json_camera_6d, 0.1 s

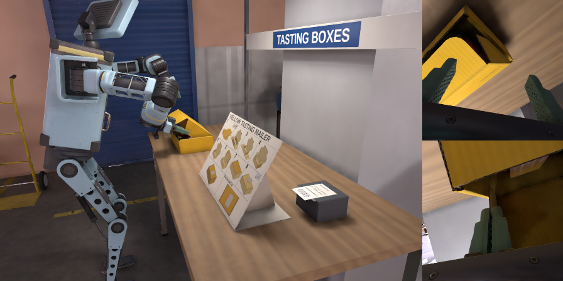R -127 -44 1461, 88 31 36, -24 -37 90, 2. L -219 -237 1642, 34 86 38, 55 -52 65, 90. Base. Camera 1326, -4 -95 -31
{"right": {"position": [-0.127, -0.044, 1.461], "rotation": [-0.411, 0.875, 0.257, -0.236, -0.374, 0.897], "gripper": 0.002}, "left": {"position": [-0.219, -0.237, 1.642], "rotation": [-0.759, 0.013, 0.651, 0.553, -0.516, 0.654], "gripper": 0.090}, "base": [0.000, 0.000, 0.000]}

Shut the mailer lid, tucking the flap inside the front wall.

{"right": {"position": [-0.126, -0.043, 1.461], "rotation": [-0.423, 0.869, 0.258, -0.230, -0.378, 0.897], "gripper": 0.000}, "left": {"position": [-0.203, -0.223, 1.607], "rotation": [-0.639, -0.152, 0.754, 0.742, -0.377, 0.554], "gripper": 0.090}, "base": [0.000, 0.000, 0.000]}
